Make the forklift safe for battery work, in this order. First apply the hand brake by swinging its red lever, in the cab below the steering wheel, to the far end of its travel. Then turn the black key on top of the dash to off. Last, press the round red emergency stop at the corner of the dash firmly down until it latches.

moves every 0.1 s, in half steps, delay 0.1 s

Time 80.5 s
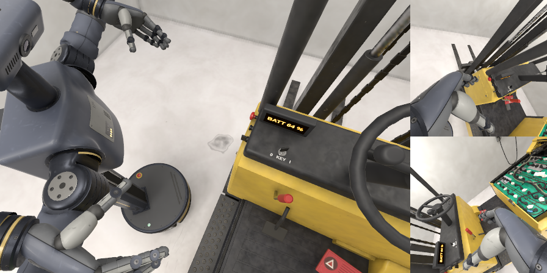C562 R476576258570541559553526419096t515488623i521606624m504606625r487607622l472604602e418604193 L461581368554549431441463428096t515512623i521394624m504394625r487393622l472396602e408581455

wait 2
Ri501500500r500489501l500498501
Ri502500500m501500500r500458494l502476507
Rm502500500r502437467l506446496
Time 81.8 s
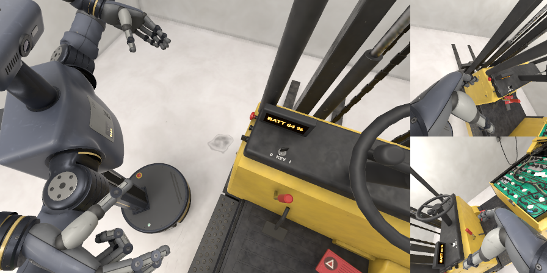C562 R477576258570541558553525419096t515491624i524601625m506603625r490540567l479539560e418603193 L461581368554549431441463428096t515512623i521394624m504394625r487393622l472396602e408581455

R583510498481502505500t500512500i500489500m500488500
R599516499478504501500t500511500i500495500m500488500
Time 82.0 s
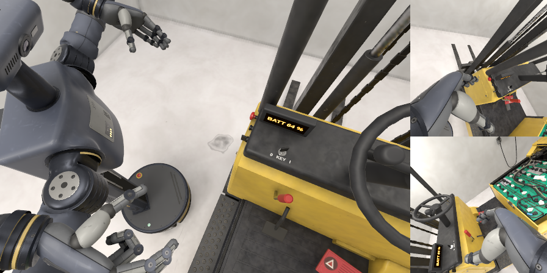C562 R482576257569546556552523417078t515500624i524590625m506594625r490540566l478539560e417600193 L461582368554549431441463428096t515512623i521394624m504394625r487393622l472396602e408581455

R603522499475504496500t500506500i500495500m500495500
R601526499474506492500t500501500i500499500
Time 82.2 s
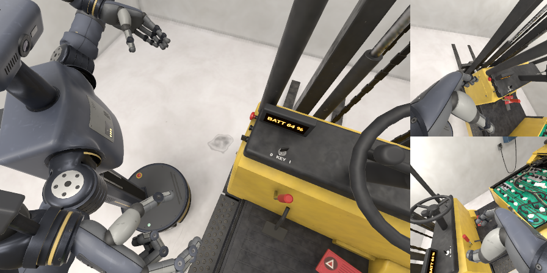C562 R493578257569551551551516415064t515507624i524585625m506586625r490540566l478539560e422595193 L461581368554548431441463428096t515512623i521394624m504394625r487393622l472396602e408581455

R597528499476506487500t500511500i500494500m500496500r500500499l501500499
R593534502477506483500t500502500i500499500m500497500r500501500l501500500
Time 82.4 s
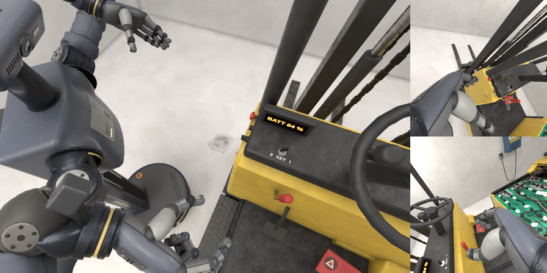C562 R504581256571554545550506413060t515509624i524583625m506585625r490540566l478539560e428593194 L461582368554549431441463428096t515512623i521394624m504394625r487393622l472396602e408581455

R594540504477508481500t500511499i500494500m500494499r500500499l500500499
R592548506476510477500t500496500i500502500m501500500r500500501l500499500
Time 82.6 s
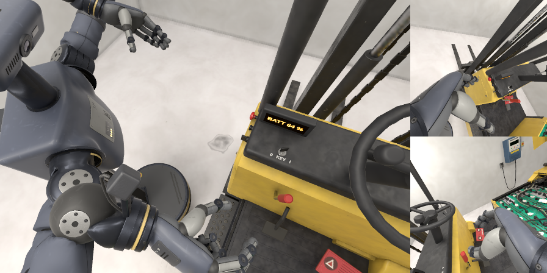C562 R515585256575554538548496412052t515515625i524581625m506582625r490540566l479539559e434592194 L461581368554549431441463428096t515512623i521394624m504394625r487393622l472396602e408581455

R590556509478512475500t500496500i500502500m500501500
R581564512482516474500
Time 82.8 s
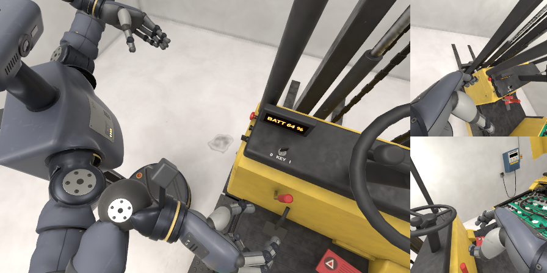C562 R525590257580551531544484412048t515517624i524579625m506580625r490540566l479539559e442593196 L461581368554549431441463428096t515512623i521394624m504394625r487393622l472396602e408581455

R573574511484520474500
R559584513490524477500l500501500e592634547
